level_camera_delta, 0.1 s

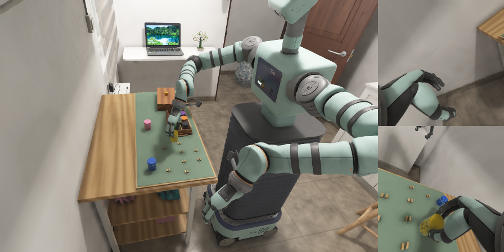R -33 586 724, -1 100 0, -49 -1 -87, 31, tips 13 16 104, 20 60 105, 5 60 105. L 110 550 321, 0 100 1, 79 0 61, 50, tips 12 -8 104, 20 -70 105, 5 -70 105. Base. Camera 695, 4 60 80, 100 -6 0

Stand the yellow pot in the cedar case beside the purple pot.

R496485551500484499485t501511498i499494499m500495498 L500499501500500500501t500500500i500500500m500499500 B500500500
